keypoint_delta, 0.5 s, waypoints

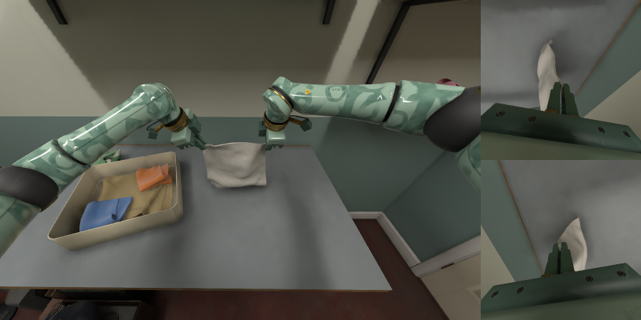R 99 324 462, 0 92 38, 3 38 -92, 3. L -132 320 460, 34 87 36, -4 -37 93, 5. Base. Head 0 40. Camera 558, 0 64 77, 100 0 0

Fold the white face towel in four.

R502550441499502493499499501 L511546436482505504482509495 B500500500
